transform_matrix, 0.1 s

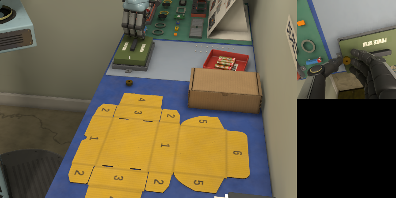R 616 85 889, 0 0 -100, -75 -66 0, 22, tips 0 -23 176, 30 20 178, 0 22 178, -30 20 178. Base. Camera 18 -1348 1610, 34 75 -57, 91 -41 0
matrix: 0.659 -0.752 0.004 0.616 -0.752 -0.659 -0.004 0.085 0.005 0.000 -1.000 0.889; gripper: 0.022; thumb: 0.000 -0.023 0.176; index: 0.030 0.020 0.178; middle: 0.000 0.022 0.178; ring: -0.030 0.020 0.178
base: 0.000 0.000 0.000

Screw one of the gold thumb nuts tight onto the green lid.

matrix: 0.378 -0.926 0.002 0.616 -0.926 -0.378 -0.005 0.084 0.005 0.000 -1.000 0.889; gripper: 0.005; thumb: 0.000 -0.013 0.172; index: 0.030 0.017 0.176; middle: 0.000 0.017 0.176; ring: -0.030 0.017 0.176
